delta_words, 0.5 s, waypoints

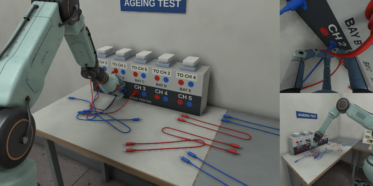R -112 496 1045, 41 73 54, 91 -33 -25, 0, tips 0 -9 133, 6 2 131, -6 6 134. Base. Camera 546, -1 43 90, 100 3 0

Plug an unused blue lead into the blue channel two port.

R right 1 away 1 tipaway 0 open 1t500513490i484492487m518487483
